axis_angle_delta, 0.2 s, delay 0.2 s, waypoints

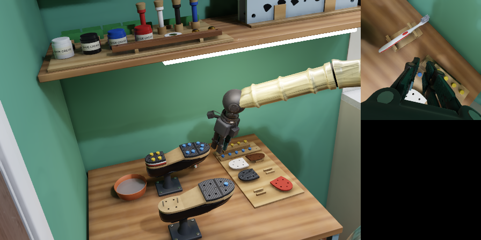R 855 66 72, 32 17 -93, 45 -89 -1, 18. Base. Camera -200 464 792, 86 -20 -46, -28 -96 -10

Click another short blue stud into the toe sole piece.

position: 0.8 0.0 -0.1; rotation: -0.04 -0.54 0.84 1.4
base: 0.0 0.0 0.0
